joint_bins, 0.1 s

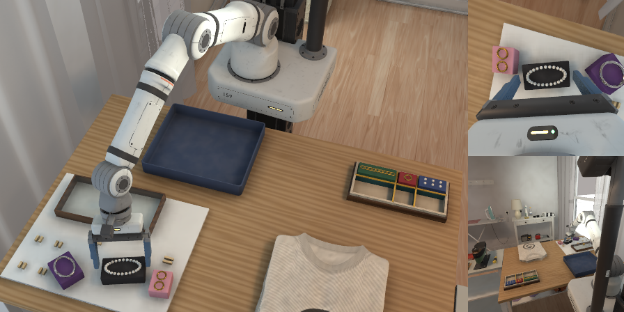R joints 6 56 67 18 39 -44, 818 -41 55, 34 15 -93, 43 -90 1, 110. Torso joints 452. Base. Camera 1380 476 1248, -61 -25 -75, -38 92 0

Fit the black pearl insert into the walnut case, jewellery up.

128 128 128 128 128 128 255 128 128 128 128
